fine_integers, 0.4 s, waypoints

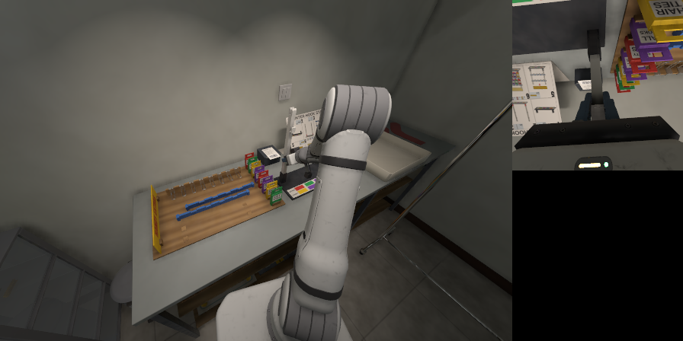R 642 -192 179, 74 19 -65, -24 97 0, 20. Base. Head -14 41. Camera 6 129 715, 73 -18 -66, -24 -97 0
64200,-19167,17920,-2809,22599,1277,1986,0,0,0,-2474,7211

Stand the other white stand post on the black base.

64214,-19170,16816,-2804,22606,1296,0,19,0,0,-2484,7210
